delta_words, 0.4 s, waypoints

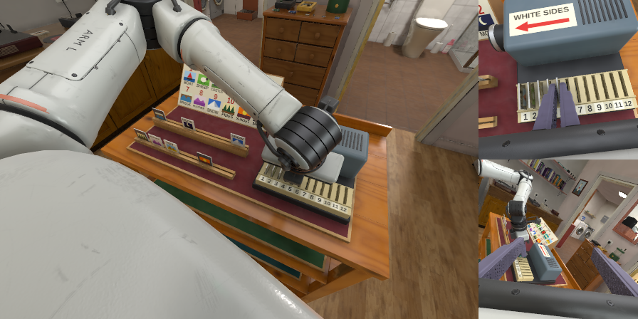R 372 109 19, -49 7 87, 78 -41 47, 128. L 141 384 298, 23 86 47, 90 0 -43, 7. Base. Head 39 49. Camera 465, 0 75 66, 100 0 0

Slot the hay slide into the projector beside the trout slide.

R tipaway 0 L up 14 open 2 B500500500 E500500
